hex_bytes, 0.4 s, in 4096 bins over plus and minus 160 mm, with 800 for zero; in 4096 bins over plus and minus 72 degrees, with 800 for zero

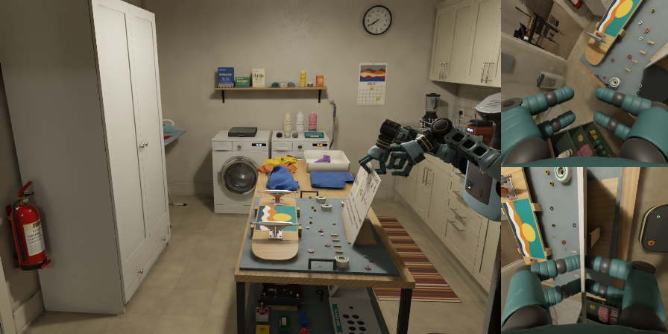R 517 473 1572, -33 94 5, 93 33 -14, 0, tips 19 -7 107, 19 6 107, -19 6 107, -19 -7 108. L 464 352 1238, -78 61 8, 57 67 48, 24, tips 19 20 109, 19 -20 109, -19 -20 109, -19 20 109. Base. Camera 738, 0 26 96, 100 1 0

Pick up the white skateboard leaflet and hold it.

7FD7C27748798047FFFFF800800800800800800800800800800800800800800800800800800C98800800800800800800800800800800800800800800800
